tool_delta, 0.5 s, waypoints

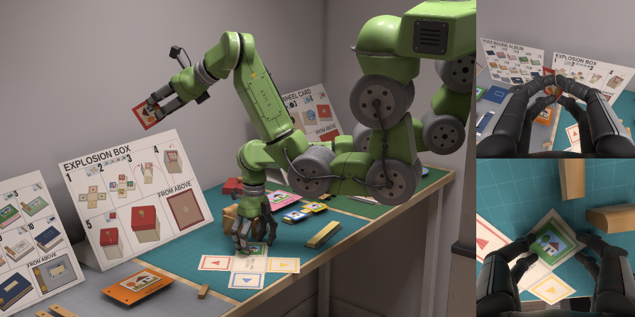R 32 818 1707, -1 100 -1, 73 1 68, 61, tips 19 -37 146, 18 40 146, -18 41 146, -18 -39 146. L -193 392 1551, -74 57 35, 44 1 90, 0, tips 18 6 146, 18 -6 145, -18 -6 145, -18 6 146. Base. Camera 833, 0 32 95, 100 1 0

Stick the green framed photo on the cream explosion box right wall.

R500500492500500500506t500496500i500501500m500501500r500495501 L500500501500500500500t499485492i500517491m501515493r501484492 B500500500
